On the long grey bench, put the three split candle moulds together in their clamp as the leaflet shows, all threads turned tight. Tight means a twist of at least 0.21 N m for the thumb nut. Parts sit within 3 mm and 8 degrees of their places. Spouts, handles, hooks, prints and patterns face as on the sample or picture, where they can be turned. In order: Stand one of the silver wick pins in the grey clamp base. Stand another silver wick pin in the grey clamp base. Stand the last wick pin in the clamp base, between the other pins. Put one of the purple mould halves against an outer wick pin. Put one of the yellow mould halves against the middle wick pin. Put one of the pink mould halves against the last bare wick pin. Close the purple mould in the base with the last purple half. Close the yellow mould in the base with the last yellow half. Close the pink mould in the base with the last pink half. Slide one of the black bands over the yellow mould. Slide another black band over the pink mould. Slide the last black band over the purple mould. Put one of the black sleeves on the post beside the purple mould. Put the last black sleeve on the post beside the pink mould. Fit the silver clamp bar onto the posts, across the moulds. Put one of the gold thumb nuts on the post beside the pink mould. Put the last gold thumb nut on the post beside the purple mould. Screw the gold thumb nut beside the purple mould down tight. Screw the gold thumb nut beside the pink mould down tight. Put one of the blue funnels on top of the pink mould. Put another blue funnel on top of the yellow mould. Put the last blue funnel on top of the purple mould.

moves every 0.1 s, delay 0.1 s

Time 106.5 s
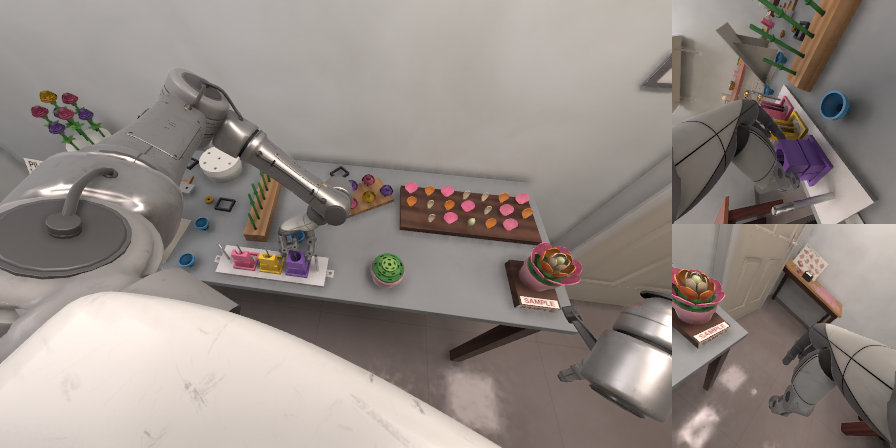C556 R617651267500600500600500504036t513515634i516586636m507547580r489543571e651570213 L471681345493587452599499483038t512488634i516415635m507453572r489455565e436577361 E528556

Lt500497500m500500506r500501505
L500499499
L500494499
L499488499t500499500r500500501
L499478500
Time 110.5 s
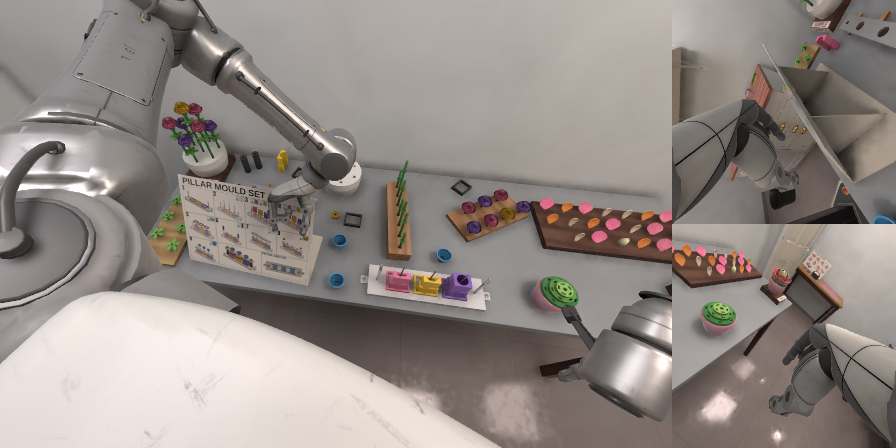C556 R617651267500600500600500504036t513515634i516586636m507547580r489543571e654570213 L472647345493587452599499483035t513485634i516414635m507453580r489457571e439542364 E528556

B494518500
B497509500
hold
hold
hold
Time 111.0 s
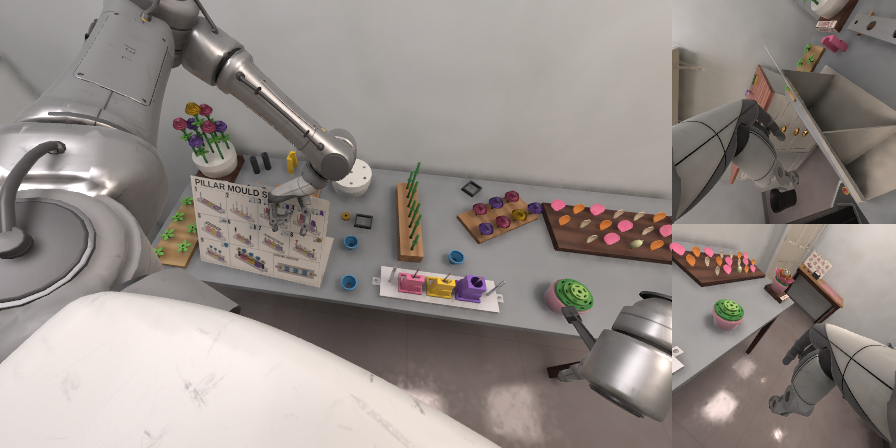C556 R617651267500600500600500504036t513515634i516586636m507547580r489543571e652570213 L472647345493587452599499483035t513485634i516414635m507453580r489457571e437543364 E528556

hold
hold
hold
hold
hold
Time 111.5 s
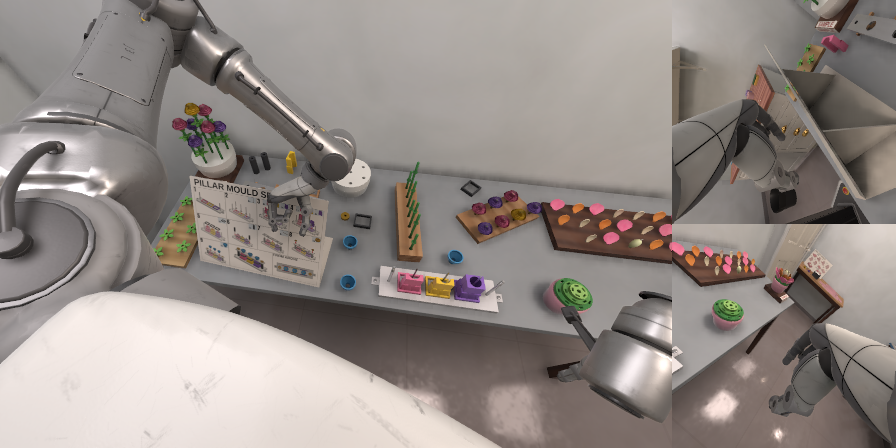C556 R617651267500600500600500504036t513515634i516586636m507547580r489543571e652570213 L472647345493587452599499483035t513485634i516414635m507453580r489457571e436542364 E528556

hold
E492500
E468499
E436499
E407499
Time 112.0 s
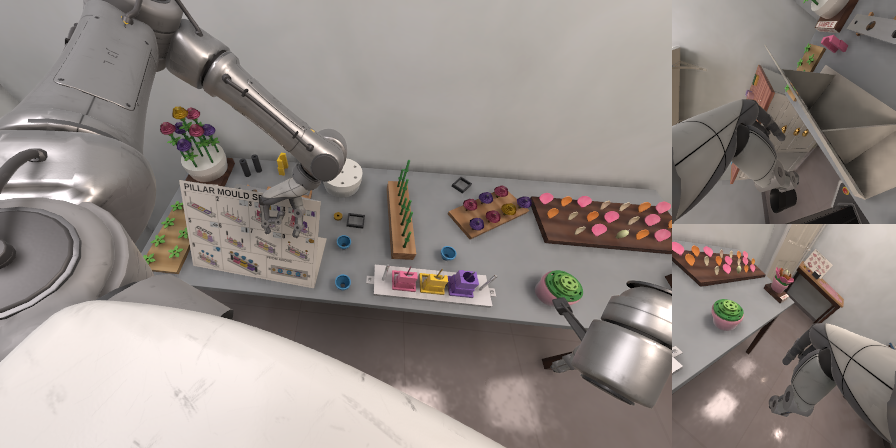C556 R614651275500600500599500511036t513515634i516586636m507547580r489543571e652570224 L464647343496587452600499490035t513485634i516414635m507453580r489457571e427542360 E524556

E393499
E400499
E426499
hold
hold
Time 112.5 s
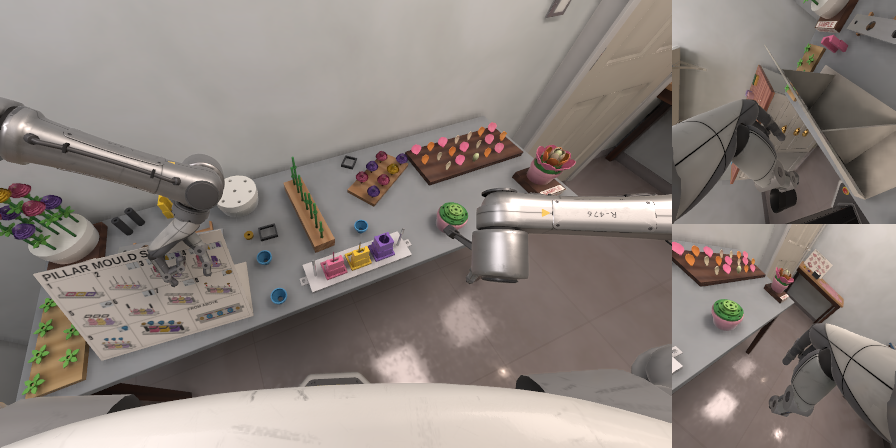C556 R582651323500600500583500556036t513515634i516586636m507547580r489543571e640570296 L418647313519587455593499538035t513485634i516414635m507453580r489457571e377543311 E496555

hold
hold
hold
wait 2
L499490500t499502500i500498500
L497480502501502500500
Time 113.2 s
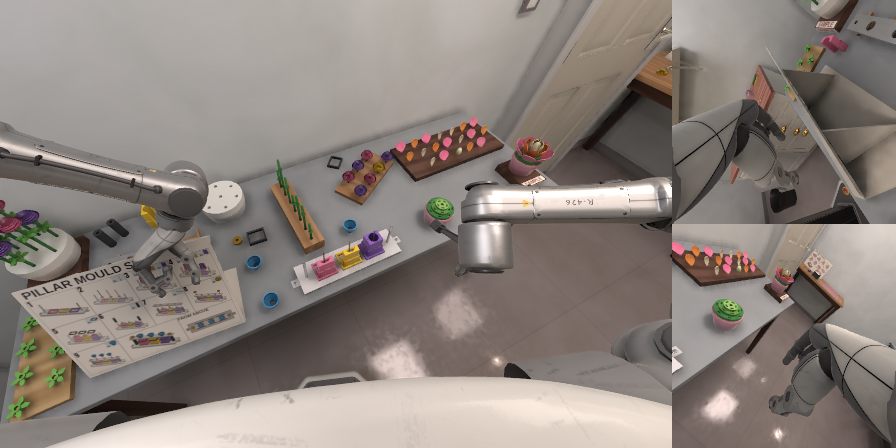C556 R579651326500600500581500559036t513515634i516586636m507547580r489543571e638570301 L415646310521587456591499541035t513485634i516414635m507453580r489457571e375543306 E494555

L491471509502507501500i500498500
L484467517503512501500
L477472526504517501500
L471482533506521502500
L468492536507523502500
